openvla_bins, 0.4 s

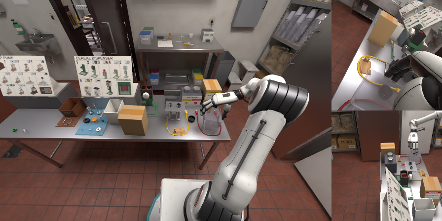R 325 31 836, -16 71 69, -96 -26 4, 123, tips 21 -6 177, 34 139 178, 9 139 178, -14 57 94, -31 55 84. Base. Camera 778, 0 -68 -73

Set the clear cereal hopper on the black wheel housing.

128 128 128 128 128 128 186 128 138 128 128 117 128 128 116 128 128 128 128 128 128 128 128 128 128
